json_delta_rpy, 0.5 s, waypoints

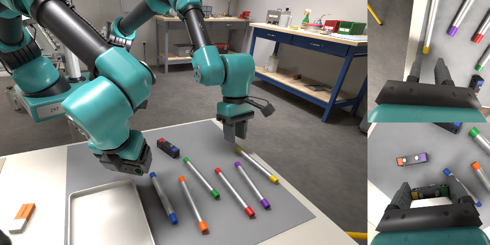R 717 -158 67, -26 37 -89, 82 57 0, 80. L 802 145 51, 20 -5 -98, -24 -97 0, 31. Camera 1088 -352 398, -62 61 -49, 69 72 4

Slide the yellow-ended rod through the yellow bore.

{"right": {"position": {"x": -0.2, "y": 0.0, "z": 0.3}, "rotation": {"roll": -0.1, "pitch": -0.1, "yaw": 0.0}, "grip": 0.74}, "left": {"position": {"x": 36.0, "y": -1.1, "z": -37.5}, "rotation": {"roll": 0.0, "pitch": 0.1, "yaw": -1.8}}}
